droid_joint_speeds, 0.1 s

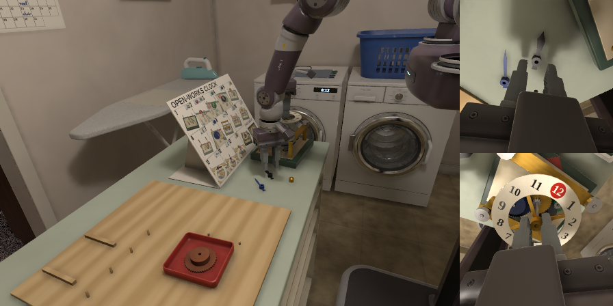R joints -16 48 24 77 -1 31 -21, 495 -66 156, 0 0 -100, 61 -79 0, 17. L joints -10 56 42 59 0 22 -37, 479 115 45, 0 0 -100, -74 -68 0, 27. Torso joints 852. Base. Camera 208 851 478, 44 -78 -44, -88 -46 -6

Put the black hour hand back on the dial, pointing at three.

[0.00, 0.01, 0.00, -0.01, 0.00, 0.01, 0.00, 1.00, 0.00, 0.01, 0.00, -0.01, 0.00, 0.01, 0.00, 0.72, -0.001, 0.000, 0.000, 0.00]
